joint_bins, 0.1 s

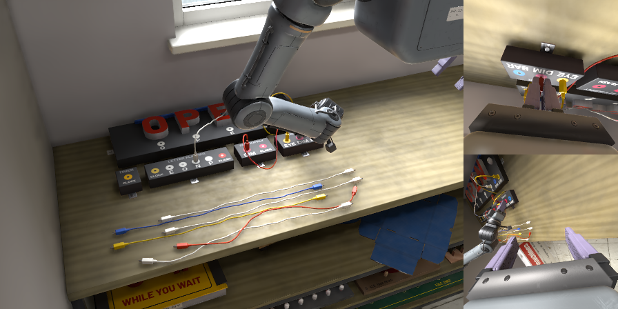R joints -53 50 34 132 -73 -5 -70, 211 -320 240, 13 51 -85, -18 -83 -53, 94. L joints 16 23 -90 86 43 -55 52, 371 57 26, 64 -1 -77, 1 100 0, 11. Torso joints 627. Base. Camera -694 686 897, 74 -27 -62, -34 -94 0

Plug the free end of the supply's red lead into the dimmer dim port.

128 128 128 128 128 128 128 255 127 128 129 126 125 129 130 0 128 128 128 128
